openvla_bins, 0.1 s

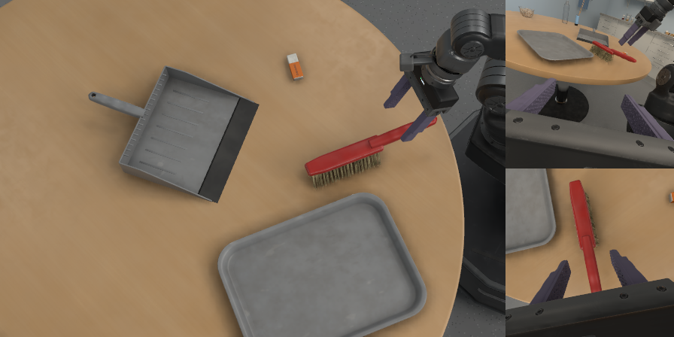R 287 -96 1624, -32 51 80, -36 -85 39, 67. L 612 178 1504, -85 -24 46, 40 -87 30, 110. Camera 2346, -8 -39 -92

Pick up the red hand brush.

127 132 136 128 128 129 135 128 128 128 128 128 128 255
